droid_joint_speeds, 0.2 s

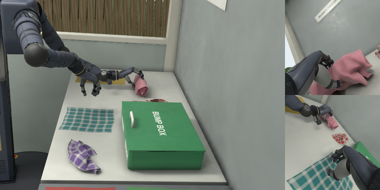R joints 50 81 -85 140 24 -51 64, 365 -249 108, 0 0 -100, 96 28 0, 29, tips 15 25 124, 21 69 126, 4 69 125, -13 69 121, -27 71 109. L joints 30 5 -49 59 -96 -35 124, 704 18 74, 85 -13 -51, -50 8 -86, 48, tips 18 0 124, 20 -64 126, 4 -62 126, -13 -60 123, -27 -65 109. Torso joints 748. Base. Camera 187 -1924 832, 25 89 -39, 97 -23 8

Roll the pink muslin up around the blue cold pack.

[0.00, 0.00, 0.00, -0.01, 0.00, 0.01, 0.00, 0.70, 0.000, 0.000, 0.000, 0.000, 0.000, 0.000, 0.000, 0.000, 0.000, 0.000, 0.000, 0.000, 0.000, 0.000, 0.000, -0.05, 0.02, -0.03, 0.02, -0.03, -0.05, 0.04, 0.66, 0.000, 0.000, 0.000, 0.000, 0.000, 0.000, 0.000, 0.000, 0.000, 0.000, 0.000, 0.000, 0.000, 0.000, 0.000, 0.000, 0.000, 0.000, 0.00]
